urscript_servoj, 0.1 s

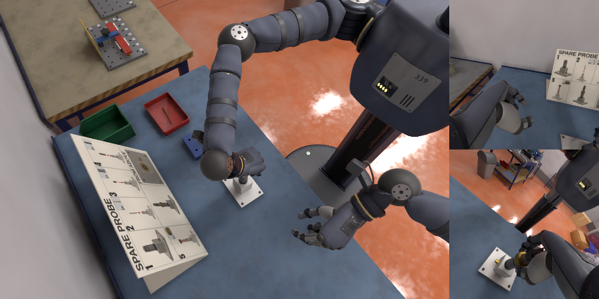R joints 93 23 -107 68 125 -102 -133, 510 -148 962, 1 -1 -100, -100 6 -1, 25, tips 15 27 124, 24 67 125, 6 67 124, -9 40 60, -21 40 54. L joints 81 46 -84 126 -142 73 -57, 535 67 1054, 24 -56 -79, -92 -40 0, 13, tips 15 -27 124, 15 -67 126, 7 -43 74, -10 -40 66, -21 -39 60. Torso joints 716. Base. Camera 768 80 1723, -30 -37 -88, -76 65 -1
servoj([1.6228, 0.3957, -1.8623, 1.1902, 2.1827, -1.7789, -2.3135]) # right
rq_move(190) # right
set_thumb([0.015, 0.027, 0.124]) # right
set_index([0.024, 0.067, 0.125]) # right
set_middle([0.006, 0.067, 0.124]) # right
set_ring([-0.009, 0.040, 0.060]) # right
set_little([-0.021, 0.040, 0.054]) # right
servoj([1.4224, 0.7978, -1.4665, 2.1984, -2.4760, 1.2657, -0.9996]) # left
rq_move(221) # left
set_thumb([0.015, -0.027, 0.124]) # left
set_index([0.015, -0.067, 0.126]) # left
set_middle([0.007, -0.043, 0.074]) # left
set_ring([-0.010, -0.040, 0.066]) # left
set_little([-0.021, -0.039, 0.060]) # left
set_torso([0.716])
set_base([0.000, 0.000, 0.0000])

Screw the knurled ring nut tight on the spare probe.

servoj([1.6142, 0.5268, -1.8399, 1.2652, 2.2943, -1.5646, -1.9432]) # right
rq_move(230) # right
set_thumb([0.017, 0.049, 0.117]) # right
set_index([0.022, 0.056, 0.122]) # right
set_middle([0.006, 0.057, 0.121]) # right
set_ring([-0.009, 0.041, 0.057]) # right
set_little([-0.021, 0.041, 0.052]) # right
servoj([1.4204, 0.7985, -1.4675, 2.2003, -2.4794, 1.2658, -0.9980]) # left
rq_move(220) # left
set_thumb([0.015, -0.028, 0.124]) # left
set_middle([0.007, -0.043, 0.075]) # left
set_torso([0.718])
set_base([0.000, 0.000, -0.0002])
